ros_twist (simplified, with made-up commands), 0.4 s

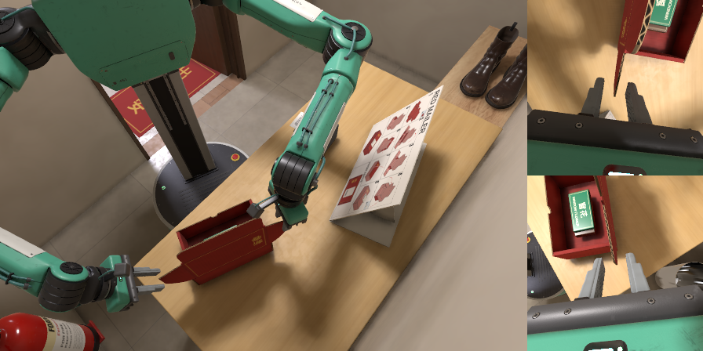R 647 -182 198, 1 58 -81, 100 -2 0, 30. L 651 158 213, 0 -14 -99, -100 2 0, 30. Base. Camera 952 31 994, -49 15 -86, 42 91 -8

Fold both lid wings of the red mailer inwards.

right_twist: {linear: {x: -0.001, y: 0.031, z: -0.040}, angular: {x: 0.00, y: 0.00, z: 0.00}}
right_gripper: {position: 0.030}
left_twist: {linear: {x: 0.001, y: -0.007, z: -0.048}, angular: {x: 0.00, y: 0.00, z: 0.00}}
left_gripper: {position: 0.030}
cmd_vel: {linear: {x: 0.000, y: 0.000}, angular: {z: 0.000}}
